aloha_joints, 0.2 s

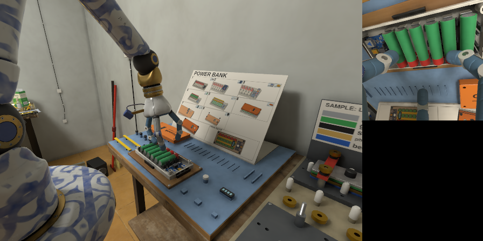R joints -55 19 -32 124 -3 38 -29, 415 122 932, 12 -18 -98, 56 82 -8, 73, tips 0 -45 147, 38 22 146, -39 22 146. Torso joints 530. Base. Camera 197 -349 1184, 48 81 -33, 86 -51 -1
[-0.957, 0.332, -0.552, 2.156, -0.061, 0.668, -0.501, 0.51, 0.000, -0.045, 0.147, 0.038, 0.022, 0.146, -0.039, 0.022, 0.146, 0.530, 0.000, 0.000, 0.000]

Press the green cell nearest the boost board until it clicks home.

[-0.873, 0.306, -0.590, 2.194, 0.089, 0.575, -0.357, 0.52, 0.000, -0.045, 0.147, 0.039, 0.022, 0.146, -0.039, 0.023, 0.146, 0.530, 0.000, 0.000, 0.000]
